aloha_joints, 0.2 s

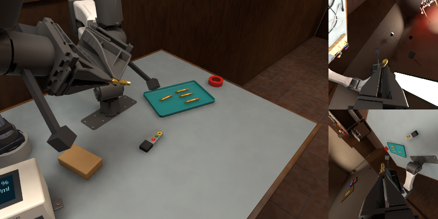R joints 54 0 89 31 59 -80, 291 113 304, 1 90 -43, -46 -38 -81, 6. L joints 24 -63 154 -10 61 -54, 287 142 291, 59 -79 14, 35 40 85, 9. Camera 584 -111 527, -46 64 -62, 79 62 5
[0.424, -1.104, 2.693, -0.174, 1.070, -0.949, 0.12, 0.950, 0.002, 1.558, 0.537, 1.022, -1.394, 0.09]

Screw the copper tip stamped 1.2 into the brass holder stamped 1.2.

[0.424, -1.104, 2.693, -0.175, 1.069, -0.949, 0.05, 0.946, 0.015, 1.532, 0.490, 1.050, -0.935, 0.03]
